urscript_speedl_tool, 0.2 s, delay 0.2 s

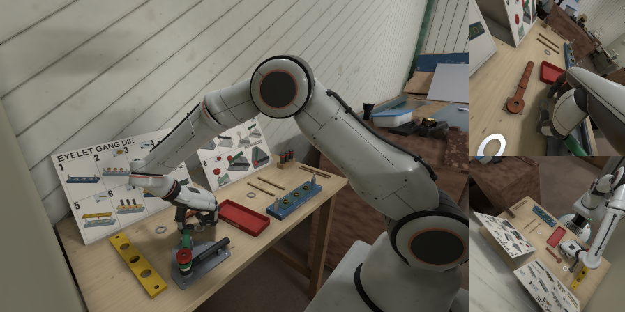R -128 540 647, 1 100 2, 86 -2 51, 21, tips 24 37 154, 24 96 156, 9 62 105, -14 57 94, -30 56 85. Base. Camera 546, -1 39 92, 100 2 0

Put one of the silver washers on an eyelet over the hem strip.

speedl(in_tool([-0.001, -0.001, 0.003, 0.03, 0.01, 0.05]), a=5)
rq_move(230)
set_thumb([0.002, 0.005, 0.000])
set_index([0.001, -0.011, 0.000])
set_middle([0.000, 0.000, 0.000])
set_ring([0.000, 0.000, 0.000])
set_little([0.000, 0.000, 0.000])
set_base([0.000, 0.000, 0.00])
